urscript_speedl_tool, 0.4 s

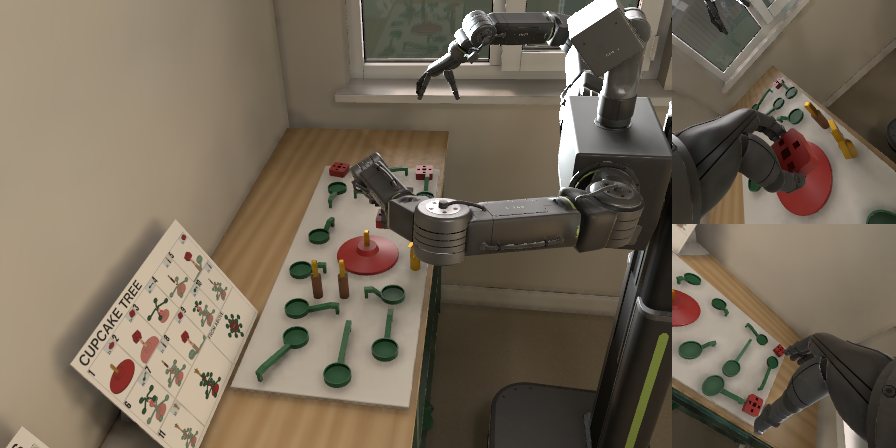R 223 679 1544, 0 100 0, -97 0 23, 81, tips 13 -10 103, 18 89 104, 3 90 105, -11 90 102, -24 88 86. L 57 822 1196, 0 100 0, -23 0 -97, 46, tips 13 -9 104, 20 -68 105, 5 -68 105, -8 -35 47, -18 -35 43. Base. Camera 991, -4 57 82, 100 8 0

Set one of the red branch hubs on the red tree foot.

speedl(in_tool([-0.001, 0.001, 0.000, 0.00, 0.00, 0.00]), a=5) # right
rq_move(0) # right
set_thumb([0.000, 0.000, 0.000]) # right
set_index([0.000, 0.000, 0.000]) # right
set_middle([0.000, 0.000, 0.000]) # right
set_ring([0.000, 0.000, 0.000]) # right
set_little([0.000, 0.000, 0.000]) # right
speedl(in_tool([0.000, -0.001, 0.000, 0.00, 0.00, 0.00]), a=5) # left
rq_move(156) # left
set_thumb([0.000, 0.000, 0.000]) # left
set_index([0.000, 0.000, 0.000]) # left
set_middle([0.000, 0.000, 0.000]) # left
set_ring([0.000, 0.000, 0.000]) # left
set_little([0.000, 0.000, 0.000]) # left
set_base([0.151, -0.116, 0.051])
